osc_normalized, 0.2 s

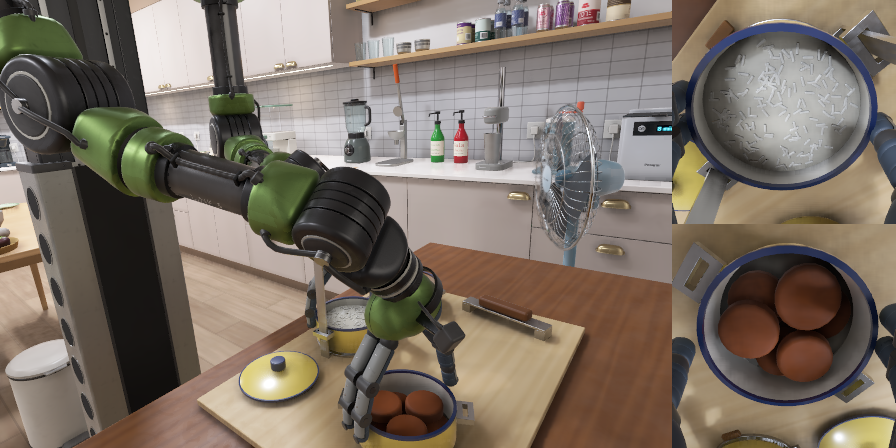R 616 23 61, 0 0 -100, -32 -95 0, 123, tips 0 -71 146, 12 70 147, -12 70 147. L 435 148 58, 0 0 -100, 76 65 0, 112, tips 0 64 147, 12 -65 148, -12 -65 147. Base. Camera 831 -320 383, -64 72 -27, 76 65 -6

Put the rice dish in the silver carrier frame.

[0.001, 0.000, -0.020, 0.000, 0.000, 0.000, -0.54, 0.000, 0.041, -0.002, 0.000, -0.043, -0.004, 0.000, -0.043, -0.004, 0.001, 0.001, 0.103, 0.000, 0.000, 0.000, -0.86, 0.000, 0.019, 0.001, 0.000, -0.021, 0.002, 0.000, -0.021, 0.002, 0.000, 0.000, 0.000]
